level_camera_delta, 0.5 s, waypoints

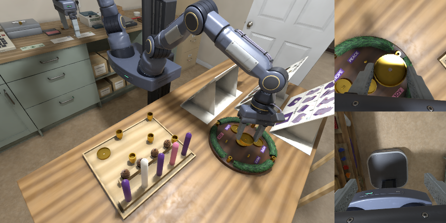R -417 307 817, 0 100 0, -72 0 70, 110. L 336 472 379, -2 98 -21, -100 0 9, 53. Base. Camera 643, 6 69 72, 100 -9 0

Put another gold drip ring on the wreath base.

R500500500500500500500 L569593509500500500490 B500500500
